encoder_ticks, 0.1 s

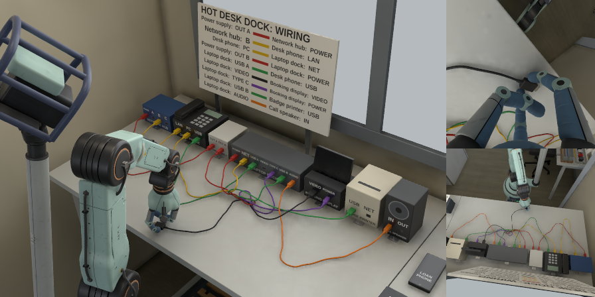R joints -21 -12 132 3 46 -87, 283 129 15, -3 12 -99, -27 96 12, 33, tips 0 28 102, 20 12 146, -20 11 146. Torso joints 41. Base. Camera -504 -883 1179, 59 56 -58, 65 -76 -7
1809,1915,3550,2078,2572,1056,33,0,28,102,20,12,146,-20,11,146,41,0,0,2048

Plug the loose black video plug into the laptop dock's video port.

1809,1914,3550,2078,2572,1056,22,0,28,102,12,7,146,-12,7,146,41,0,0,2048
